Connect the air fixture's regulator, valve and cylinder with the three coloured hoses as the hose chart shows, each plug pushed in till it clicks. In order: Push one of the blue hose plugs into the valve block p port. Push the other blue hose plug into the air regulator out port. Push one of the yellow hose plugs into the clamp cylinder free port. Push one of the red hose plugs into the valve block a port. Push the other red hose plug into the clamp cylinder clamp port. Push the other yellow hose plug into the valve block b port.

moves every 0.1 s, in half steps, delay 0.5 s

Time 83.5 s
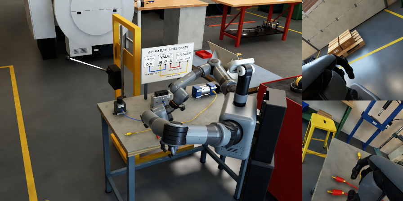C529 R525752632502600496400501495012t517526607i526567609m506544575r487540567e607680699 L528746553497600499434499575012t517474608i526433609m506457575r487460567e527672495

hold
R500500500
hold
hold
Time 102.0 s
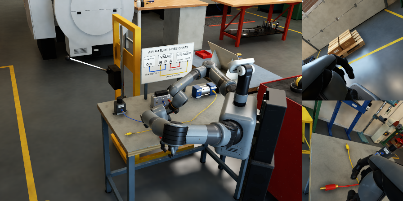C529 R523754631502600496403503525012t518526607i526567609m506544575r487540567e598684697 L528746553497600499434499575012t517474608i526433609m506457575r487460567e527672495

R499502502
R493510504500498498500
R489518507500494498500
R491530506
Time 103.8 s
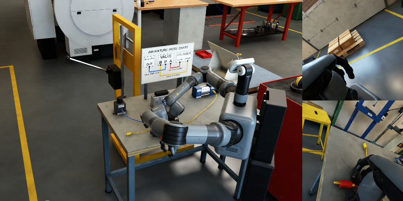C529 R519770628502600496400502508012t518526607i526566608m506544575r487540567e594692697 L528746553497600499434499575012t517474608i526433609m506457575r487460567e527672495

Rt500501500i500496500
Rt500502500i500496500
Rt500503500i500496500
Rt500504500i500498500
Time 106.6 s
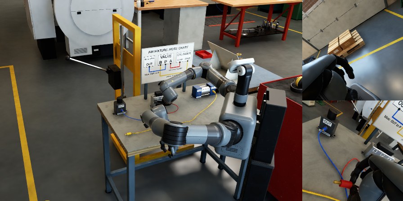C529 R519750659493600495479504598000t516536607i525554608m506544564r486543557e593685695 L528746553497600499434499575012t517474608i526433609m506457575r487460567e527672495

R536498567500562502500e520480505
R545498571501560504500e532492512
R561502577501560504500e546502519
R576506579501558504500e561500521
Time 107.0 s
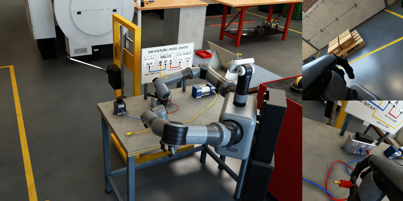C529 R520750672490600498526504597000t516536607i525554608m506544564r486543557e592686695 L528746553497600499434499575012t517474608i526433609m506457575r487460567e527672495

R591508580503554503500
R600508575502548501500
R604510568502538501500
R610512565502530501500
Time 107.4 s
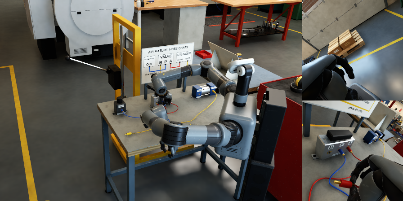C529 R527749687488599504567506574000t516536607i525554608m506544564r486543557e596682696 L528746553497600499434499575012t517474608i526433609m506457575r487460567e527672495

R612512560502524501500
R613510555504518501500
R614512551504514501500
R618514548502510501500
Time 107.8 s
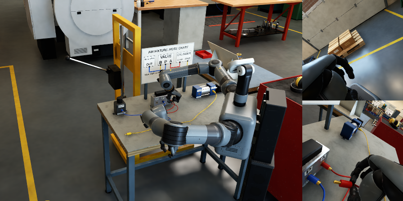C529 R546751705488599510591507541000t516536607i525554608m506544564r486543557e612682701 L528746553497600499434499575012t517474608i526433609m506457575r487460567e527672495

R619514546502508501500
R615512545502506501500
R601510538502504501500
R582508529502504500500
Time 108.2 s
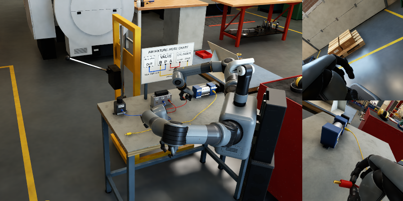C529 R571754719488598515597508523000t516536607i525554608m506544564r486543557e634679700 L528746553497600499434499575012t517474608i526433609m506457575r487460567e527672495

R555506521
R532504512500502500500
R514502507
hold
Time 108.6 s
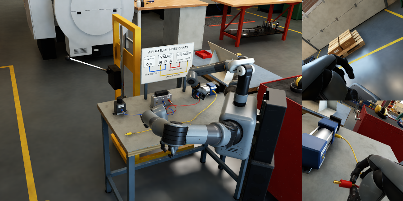C529 R597757730488598518598510517000t516536607i525554608m506544564r486543557e654673693 L528745553497600499434499575012t517474608i526433609m506457575r487460567e527672495

R500500500502500500500
hold
hold
R497502505495504497500
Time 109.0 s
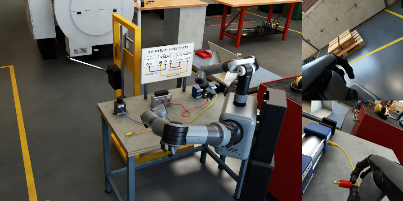C529 R610758735488597518598510515000t516536607i525554608m506544564r486543557e661670687 L528745553497600499434499575012t517474608i526433609m506457575r487460567e527672495

R491508515490510494500
R483516529483518490500
R475522539477522489500
R475516539482516492500
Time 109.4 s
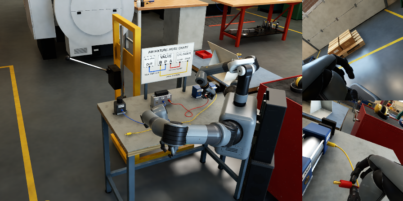C529 R611758736488597519598510515000t516536607i525554608m506544564r486543557e661670687 L528746553497600499434499575012t517474608i526433609m506457575r487460567e527672495

R480508536493506496500
R489500523
R497498511
R496498507
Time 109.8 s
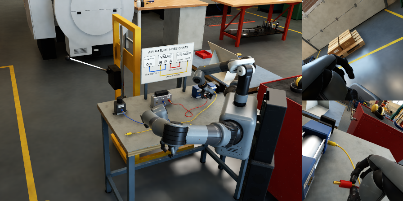C529 R609760739493599513600506506000t516536607i525554608m506544564r486543557e655673692 L528745553497600499434499575012t517474608i526433609m506457575r487460567e527672495

R494500510
R496496509
R496494509
R495494512
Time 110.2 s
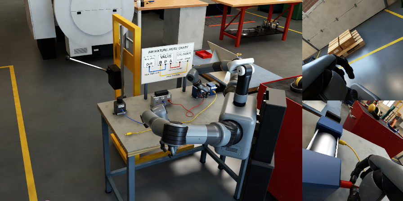C529 R605763746498600504600502498000t516536607i525554608m506544564r486543557e645678698 L528746553497600499434499575012t517474608i526433609m506457575r487460567e527672495

R493498512
R494500510
hold
hold
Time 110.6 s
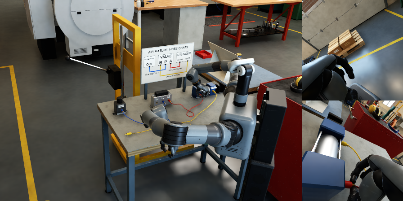C529 R604762748498600504600502499000t516536607i525554608m506544564r486543557e644678698 L528746553497600499434499575012t517474608i526433609m506457575r487460567e527672495

R494500510t503508497i499492496
R491502513t504510495i499489494
R489502515t504511495
R488500518i499488493
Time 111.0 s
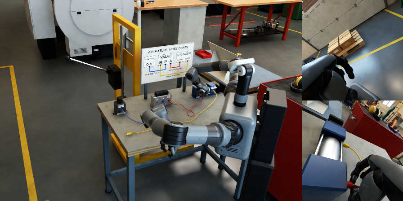C529 R604762749498600505600502498000t515536607i525554609m506544564r486543557e643679698 L528745553497600499434499575012t517474608i526433609m506457575r487460567e527672495

R488500518
R487502516
R487500516500500502500
hold
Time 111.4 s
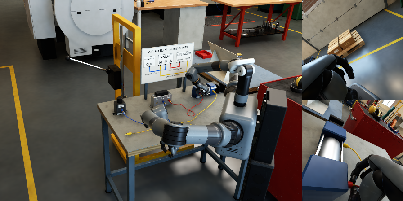C529 R603762749498600505600502498000t515537607i525554609m506544564r486543557e642679699 L528745553497600499434499575012t517474608i526433609m506457575r487460567e527672495

hold
R490502511
R493502506
R494502501
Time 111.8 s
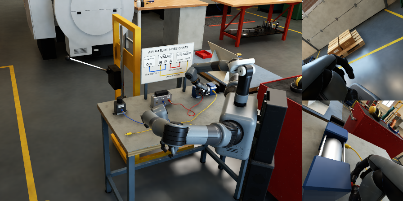C529 R603761751499600505600502498000t514538607i525555609m506544564r486543557e641680699 L528745553497600499434499575012t517474608i526433609m506457575r487460567e527672495

R497502497
R500500494
R502500491
hold
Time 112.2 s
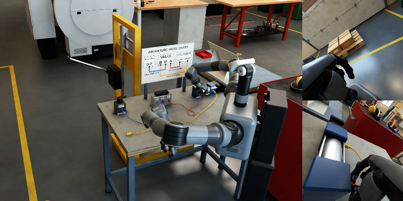C529 R603761751498600505600502497000t514539607i525555610m506544564r486543557e641680699 L528745553497600499434499575012t517474608i526433609m506457575r487460567e527672495

hold
R500498498500500500500 B500500500
hold
hold
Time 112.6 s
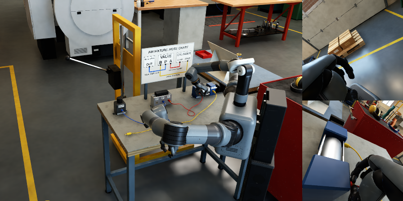C529 R603762750498600505600502498000t516538607i525555610m506544564r486543557e642679699 L528745553497600499434499575012t517474608i526433609m506457575r487460567e527672495

hold
R500500500
hold
hold
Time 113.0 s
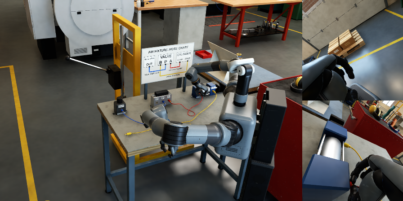C529 R603762750498600505600502498000t516538607i525554609m506544564r486543557e642679699 L528745553497600499434499575012t517474608i526433609m506457575r487460567e527672495

hold
R500498498t503510495r500500499
Rt503508496i499490494m500500501r500500501
Rt502502498i500497497m500499505r500499504
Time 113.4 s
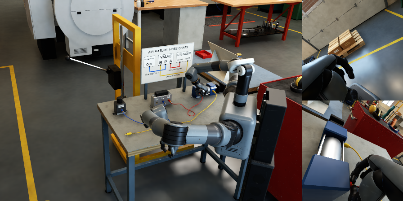C529 R603762750498600505600502498000t516538607i525554609m506544564r486543557e642679699 L528745553497600499434499575012t517474608i526433609m506457575r487460567e527672495

Rt502495500i501505499m500498508r500497507
Rt502494501i501507500m500499508r500499506
R500500500t501494501i500507500m500501506r500500506
Rm500501504r500500504
Rt500499500i500501500
hold
R502492493
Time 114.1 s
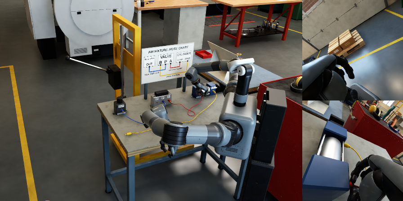C529 R603762750498600505600503498000t517535607i525557608m506543570r487540562e643679699 L528745553497600499434499575012t517474608i526433609m506457575r487460567e527672495

R507482486
R512470474t500498500i500502500
R517458463t500499500i500501500
R510458450498496500500t500495500i500504500
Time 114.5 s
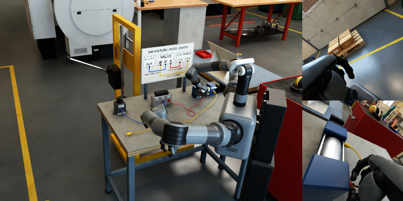C529 R603762750498600505600503498006t517531608i525562609m506544575r487540567e642679699 L528746553497600499434499575012t517474608i526433609m506457575r487460567e527672495

R495466439498492499500
R466476430500484498500
R431486423500476498500
R407492421498470500500
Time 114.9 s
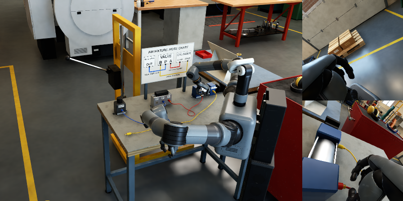C529 R605757746498600505600503498006t517530608i525563609m506544575r487540567e646677697 L528746553497600499434499575012t517474608i526433609m506457575r487460567e527672495

R399494421498468500500
R401496420498468499500
R401496420498466500500
R401496420500466500500
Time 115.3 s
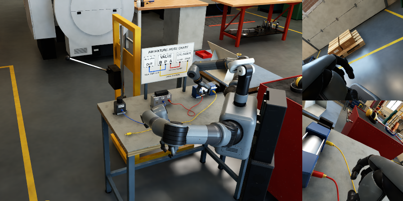C529 R601750732497600505600502508012t517526608i526566609m506544575r487540567e652673693 L528745553497600499434499575012t517474608i526433609m506457575r487460567e527672495

R401496420500468500500e409518515
R399496421498468500500
R400498423498468500500
R401502420498468500500e396502490
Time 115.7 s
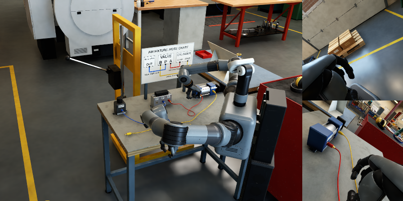C529 R579749713497600503595502532012t517526608i526566609m506544575r487540567e642676698 L528745553497600499434499575012t517474608i526433609m506457575r487460567e527672495

R401502420500466502500e392476474
R401502420500466502500e393462460
R401502420498468500500e396462448
R401502420498468500500e403478444
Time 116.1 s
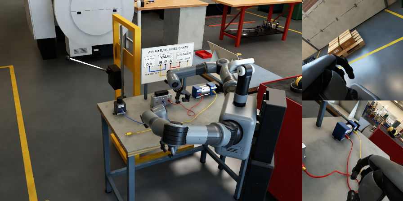C529 R556748695496600502584502555012t517526608i526566609m506544575r487540567e622681701 L528746553497600499434499575012t517474608i526433609m506457575r487460567e527672495

R401504420500466502500e408496441
R401508422500466502500
R401510422499468502500
R401510420499468502500
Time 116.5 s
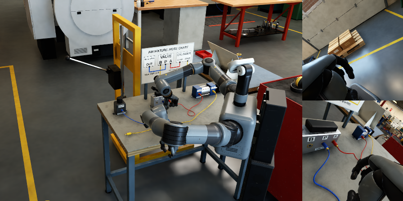C529 R534748677496600501567502574012t517526608i526566609m506544575r487540567e597678696 L528746553497600499434499575012t517474608i526433609m506457575r487460567e527672495

R399510419499466502500
R401510420499466502500
R401510422499468502500
R417522435500472502500
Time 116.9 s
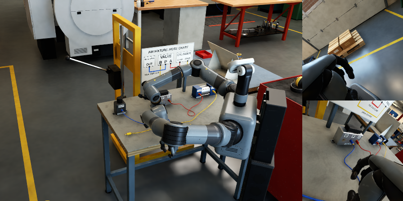C529 R512750659497600500546501589012t517526608i526566609m506544575r487540567e576676682 L528746553497600499434499575012t517474608i526433609m506457575r487460567e527672495

R440540451500478502500
R464546474499488502500
R486540493
R499526502
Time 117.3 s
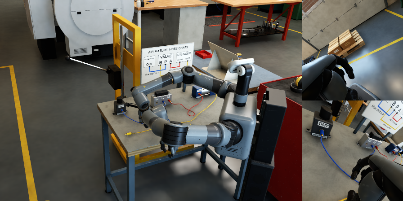C529 R490752641497600499523502597012t517526608i526566609m506544575r487540567e561680663 L528746553497600499434499575012t517474608i526433609m506457575r487460567e527672495

hold
hold
hold
R498502500500498500500
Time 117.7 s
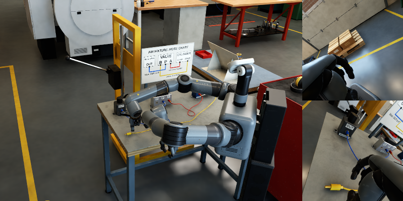C529 R479759631497600499509502600012t517526608i526566609m506544575r487540567e554687648 L528746553497600499434499575012t517474608i526433609m506457575r487460567e527672495

R497510503500494500500
R495522505500492500500
R493534506500494500500
R495540503500496500500
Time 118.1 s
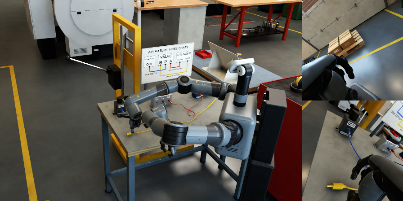C529 R479761632496600498510502600012t517526608i526566609m506544575r487540567e554689648 L528746553497600499434499575012t517474608i526433609m506457575r487460567e527672495

R496532501
R500520500
hold
R502506500i500501501
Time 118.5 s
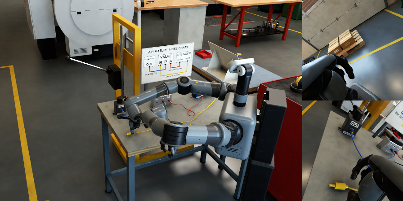C529 R478765632497600498505502600012t517526608i526566609m506544575r487540567e553690648 L528746553497600499434499575012t517474608i526433609m506457575r487460567e527672495

hold
hold
R500504500500498500500
R500502500500496500500i500502501
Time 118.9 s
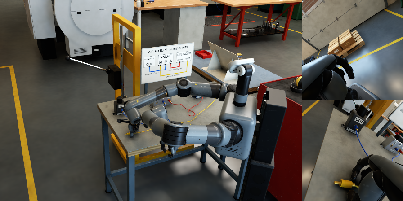C529 R477770633496600498504502600012t517526607i526566608m506544575r487540567e553694646 L528745553497600499434499575012t517474608i526433609m506457575r487460567e527672495

hold
Rt500503500i500498501
Rt500505500i500496501
R500502500
Ri500495500
Ri500495500
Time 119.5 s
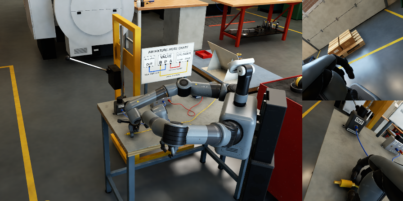C529 R477770633496600499503501600012t517526607i526566608m506544575r487540567e553693647 L528746553497600499434499575012t517474608i526433609m506457575r487460567e527672495

Rt500501500i500495500
Rt500502500i500495500
Rt500503500i500496500
Rt500504500
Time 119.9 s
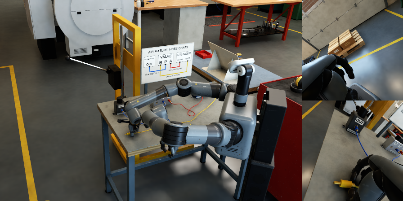C529 R477770633496600499502501600007t517530608i525563609m506544575r487540567e553693647 L528745553497600499434499575012t517474608i526433609m506457575r487460567e527672495

Rt500501499i500499499m500500499r500500499
Rt500502498i500497498m500500497r500500497
Rt501504498i500495497
R500498500t501503498i500497498m500500497r500500497
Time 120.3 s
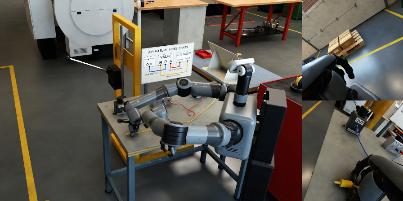C529 R477770633496600499502501600002t518532607i525557609m506544575r487540567e553693647 L528745553497600499434499575012t517474608i526433609m506457575r487460567e527672495

R500490500t501503500i500498500m500500497r500500497
R500476500500504500500t500502500m500500497r500500497
R500454502500510500500m500500497r500500497
R506436507500516500500t500503499i500497499m500500497r500501498
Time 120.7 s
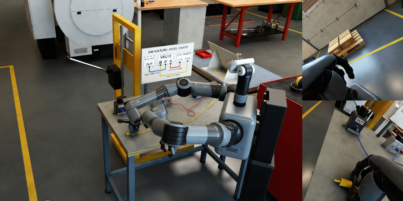C529 R477770633496600498502502600000t517533607i525555608m506544574r487540566e553693647 L528746553497600499434499575012t517474608i526433609m506457575r487460567e527672495

R521430524499526502500
R539432546499538502500t501503499r500501499
R557452568499546504500t501504499i500496498m500501499r500501499
R569472585500552506500m500501498r500501498
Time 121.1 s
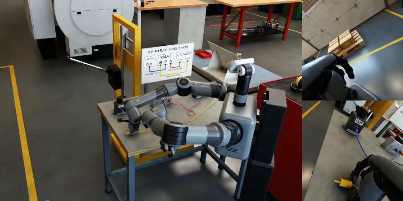C529 R477768632496600498503502600000t517534607i525555608m506544570r487540562e553692647 L528746553497600499434499575012t517474608i526433609m506457575r487460567e527672495

R575486592500554506500t501505498i499495497m500501498
R577494592500554506500t501506498m500500498r500501498
R577502592501554506500i500494497e553490571
R577510592503554503500t502506497m500500499e552486559
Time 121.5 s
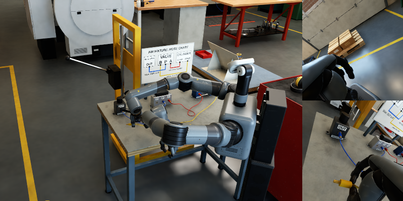C529 R481754638494600499523503597000t517534607i525554609m506544567r487541560e555685653 L528746553497600499434499575012t517474608i526433609m506457575r487460567e527672495

R577516590503554503500t502507497i500493497e553492554
R575520590503552505500
R572524589505552505500
R571526583505550503500
